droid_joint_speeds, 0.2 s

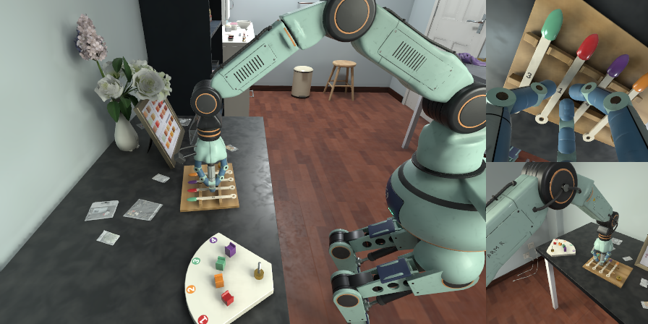R joints -13 43 74 -3 52 86, 565 140 777, 0 0 -100, 33 -94 0, 15, tips 0 -22 146, 10 6 147, -11 6 146. Torso joints 171. Base. Camera 348 760 1256, 17 -83 -53, -98 -21 1

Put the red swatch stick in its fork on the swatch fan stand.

[0.00, 0.05, 0.02, 0.00, -0.07, 0.01, 0.90, 0.000, 0.000, 0.000, 0.000, 0.000, 0.000, 0.000, 0.000, 0.000, 0.000, 0.000, 0.000, 0.00]
